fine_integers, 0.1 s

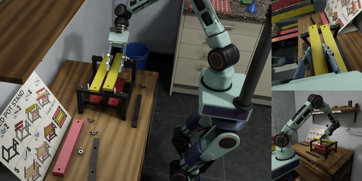R 525 32 214, 0 71 -71, 100 0 0, 44. Base. Camera 279 1202 1064, 9 -77 -64, -99 -16 5
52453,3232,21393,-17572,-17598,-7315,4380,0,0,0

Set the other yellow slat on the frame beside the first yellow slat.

52454,3352,20885,-17616,-17645,-7260,3303,-17,23,0
